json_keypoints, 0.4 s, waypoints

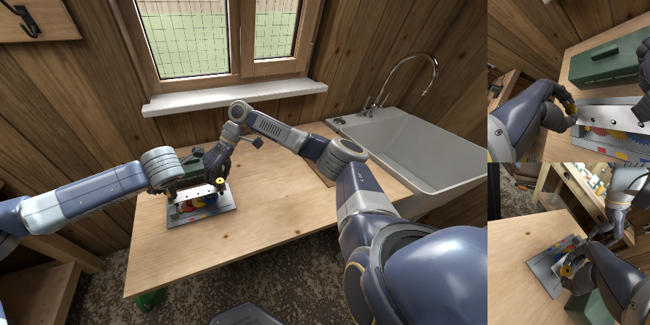R 508 -70 89, 0 1 -100, -38 92 1, 20, tips 14 30 123, 24 66 125, 6 65 124, -10 40 65, -21 40 58. L 504 96 89, 0 -1 -100, -87 -50 1, 19, tips 15 -30 124, 23 -65 125, 6 -64 124, -10 -40 63, -21 -39 57. Base. Head -18 43. Camera 113 -26 544, 69 -23 -69, -31 -95 0
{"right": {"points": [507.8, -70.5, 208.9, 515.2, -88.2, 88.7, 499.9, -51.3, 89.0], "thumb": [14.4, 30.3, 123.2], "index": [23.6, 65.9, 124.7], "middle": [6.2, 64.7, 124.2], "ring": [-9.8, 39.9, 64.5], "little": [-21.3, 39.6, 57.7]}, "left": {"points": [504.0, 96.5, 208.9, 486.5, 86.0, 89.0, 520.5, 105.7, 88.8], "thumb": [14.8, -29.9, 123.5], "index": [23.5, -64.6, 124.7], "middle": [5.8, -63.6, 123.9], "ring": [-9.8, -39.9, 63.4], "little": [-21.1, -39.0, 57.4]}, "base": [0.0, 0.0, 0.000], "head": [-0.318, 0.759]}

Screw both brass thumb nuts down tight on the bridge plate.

{"right": {"points": [507.6, -70.2, 208.3, 505.8, -82.6, 88.3, 508.7, -58.5, 88.3], "thumb": [16.6, 44.8, 118.8], "index": [22.6, 57.9, 122.7], "middle": [6.2, 56.7, 122.2], "ring": [-9.8, 39.8, 60.0], "little": [-20.8, 39.4, 54.3]}, "left": {"points": [503.9, 96.4, 209.2, 492.2, 96.2, 89.2, 515.7, 96.2, 89.3], "thumb": [17.7, -51.8, 115.6], "index": [21.6, -50.5, 120.7], "middle": [5.8, -55.6, 120.9], "ring": [-9.8, -39.9, 58.8], "little": [-20.1, -40.0, 54.4]}, "base": [0.0, -0.1, 0.000]}
